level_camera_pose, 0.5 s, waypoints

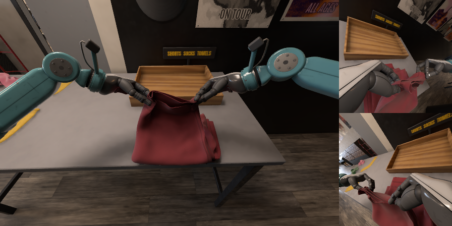R 82 245 324, -82 38 -42, -22 45 86, 0, tips 4 51 118, 20 38 120, 4 66 124. L -63 249 323, 83 38 -41, -22 -46 -86, 2, tips 10 -43 124, 23 -59 125, 4 -62 126. Base. Head 0 43. Camera 1277, 0 68 73, 100 0 0
R521561331418538458478545586000t500500500i500500500m500500500 L484562331583538459478454414002t500500500i500500500m500500500 B500500500 E500500

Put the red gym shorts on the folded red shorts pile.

R518582353417531454485567573000t515518491i498489493m500492497 L482583353584531455486433427000t509469484i497519492m500514494
